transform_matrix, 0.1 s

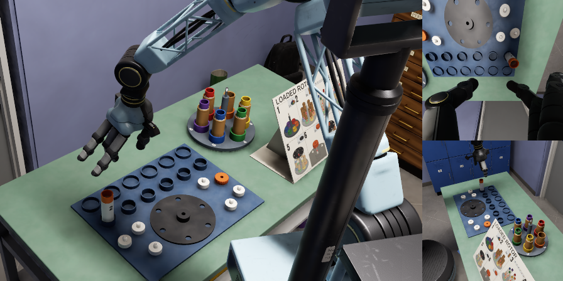R 602 387 1103, 11 5 -99, -47 88 -1, 61, tips 0 -43 176, 30 119 162, 0 41 178, -30 122 159. Camera -465 525 2007, 74 -26 -62, -25 -96 10
matrix: -0.877 -0.466 0.114 0.602 -0.463 0.885 0.053 0.387 -0.125 -0.006 -0.992 1.103; gripper: 0.061; thumb: 0.000 -0.043 0.176; index: 0.030 0.119 0.162; middle: 0.000 0.041 0.178; ring: -0.030 0.122 0.159

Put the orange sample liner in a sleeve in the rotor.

matrix: -0.894 -0.431 0.121 0.575 -0.428 0.902 0.051 0.429 -0.131 -0.006 -0.991 1.093; thumb: 0.000 -0.044 0.176; index: 0.030 0.124 0.157; ring: -0.030 0.125 0.157
